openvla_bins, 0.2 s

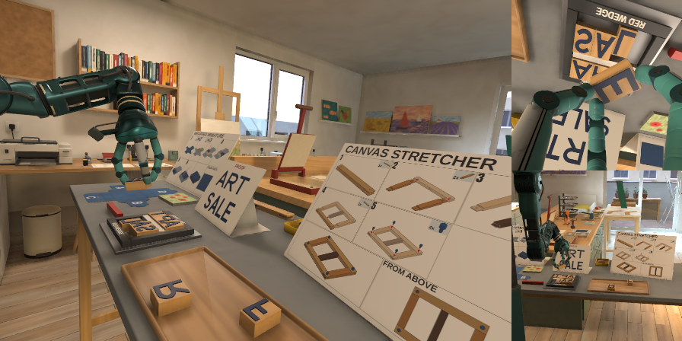R -269 15 656, 12 96 24, -40 -17 90, 37, tips 0 -12 154, 48 28 154, -11 6 153. Base. Camera 271, 7 -99 -14

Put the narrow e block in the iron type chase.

124 127 133 122 109 134 38 128 128 128 128 128 128 128 128 128 128 128 128
